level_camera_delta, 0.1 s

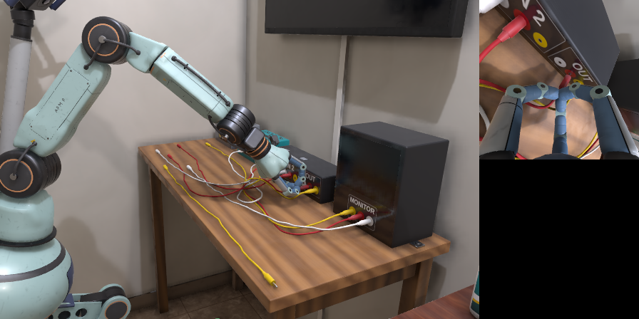R 158 401 973, 66 74 17, 56 -32 -77, 0, tips 0 -8 132, 5 3 131, -6 7 134. Base. Camera 436, 0 31 95, 100 -1 0

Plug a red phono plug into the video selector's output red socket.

R506500502500500499513t500518485i479488479m523484474 B500500500
